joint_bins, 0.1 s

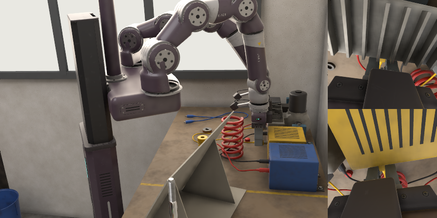R joints -1 44 30 97 -1 8 32, 414 -186 837, 1 0 -100, -50 -87 -1, 16. L joints -31 71 1 74 0 34 1, 482 -69 836, 0 0 -100, -50 -86 0, 16. Torso joints 776. Base. Camera -233 -1297 1450, 24 91 -35, 96 -28 -7

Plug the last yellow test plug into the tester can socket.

130 131 126 125 129 131 125 0 128 133 126 121 128 133 128 1 128 128 128 128
